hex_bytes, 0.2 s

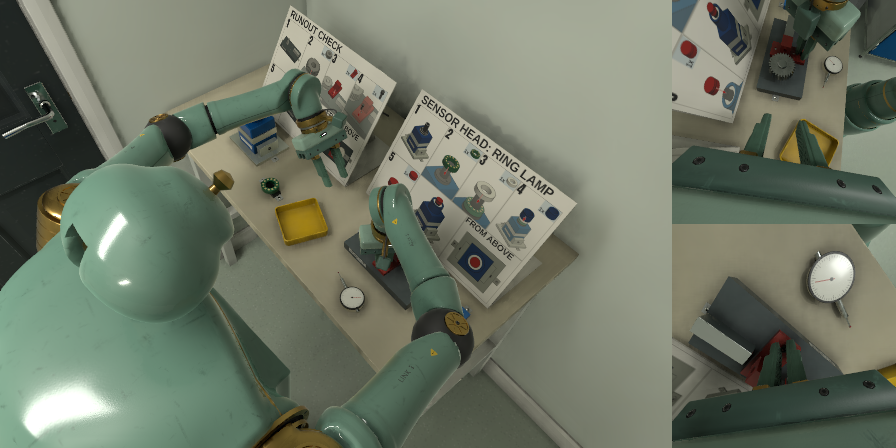R 109 930 561, 1 100 0, -100 1 -6, 9. L 1 834 731, 36 82 -45, -78 0 -63, 35. Base. Camera 1827, 0 81 58, 100 0 0

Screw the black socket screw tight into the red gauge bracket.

80080180080C8087F5CB2800800800800800800AD6800800800
